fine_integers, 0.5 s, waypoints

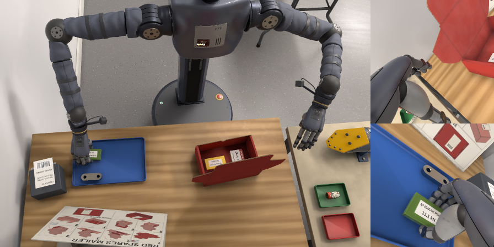R 418 -543 19, -1 2 -100, 99 -12 -1, 46, tips 16 14 124, 21 75 125, 4 75 125, -13 75 122, -27 90 109. L 504 313 203, 22 -14 -97, -83 49 -26, 96, tips 15 12 123, 21 -106 124, 4 -106 125, -13 -106 122, -28 -104 102. Base. Camera 923 -246 1383, -40 9 -91, 14 99 4
41811,-54299,1854,-23395,-20641,-133,4577,1561,1428,12442,2086,7510,12520,380,7501,12482,-1253,7502,12161,-2748,9025,10887,50393,31332,20250,-14795,26071,-3525,9600,1518,1218,12295,2102,-10581,12416,402,-10626,12482,-1269,-10642,12198,-2783,-10407,10188,0,0,0

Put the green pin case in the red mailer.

41715,-54008,7792,-23274,-20711,-89,3077,1549,2496,12280,2075,6915,12445,391,7062,12401,-1207,7420,12127,-2747,9039,10896,50366,31319,20263,-14796,26072,-3521,9588,1536,1175,12324,2125,-10605,12377,408,-10647,12479,-1276,-10623,12204,-2765,-10369,10255,-4,-2,5
